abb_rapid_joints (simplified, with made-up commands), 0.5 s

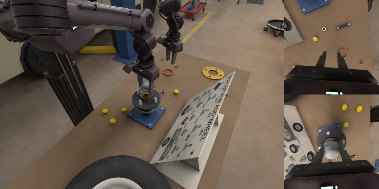R joints 110 24 -118 103 -67 14 101, 466 -90 188, 0 1 -100, -91 41 0, 51. L joints 117 26 -136 94 -55 22 -154, 523 178 172, 0 0 -100, -78 63 0, 34. Torso joints 784. Base. Camera 634 -582 664, -25 66 -71, 95 32 -4
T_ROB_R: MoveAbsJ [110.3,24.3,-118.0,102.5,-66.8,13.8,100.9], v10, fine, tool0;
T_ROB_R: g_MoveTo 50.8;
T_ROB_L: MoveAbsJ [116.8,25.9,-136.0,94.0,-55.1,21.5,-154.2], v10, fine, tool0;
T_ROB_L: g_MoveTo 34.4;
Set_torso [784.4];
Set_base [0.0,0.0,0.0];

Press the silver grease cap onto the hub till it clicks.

T_ROB_R: MoveAbsJ [107.4,23.8,-119.1,101.5,-65.1,11.2,100.6], v50, fine, tool0;
T_ROB_R: g_MoveTo 38.0;
T_ROB_L: MoveAbsJ [116.9,25.9,-136.0,94.0,-55.2,21.5,-154.2], v10, fine, tool0;
Set_base [0.1,0.0,0.0];
